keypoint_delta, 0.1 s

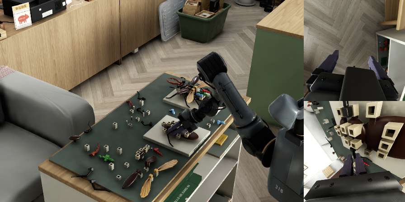R 116 1188 1613, -74 67 6, 62 71 -33, 12. L 195 1403 930, 0 100 0, -55 0 84, 94. Base. Camera 2110, 1 54 84, 100 -2 0

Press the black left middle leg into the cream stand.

R509493500 L501500500 B500500500
